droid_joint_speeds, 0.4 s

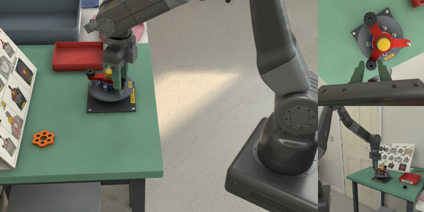R joints -19 33 91 0 57 9, 522 86 938, 0 0 -100, 17 -98 0, 31. Torso joints 432. Base. Camera -81 912 1705, 38 -66 -64, -85 -52 3

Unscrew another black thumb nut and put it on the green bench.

[0.00, 0.01, -0.01, 0.00, 0.01, 2.22, 0.71, 0.000, 0.000, 0.000, 0.000]
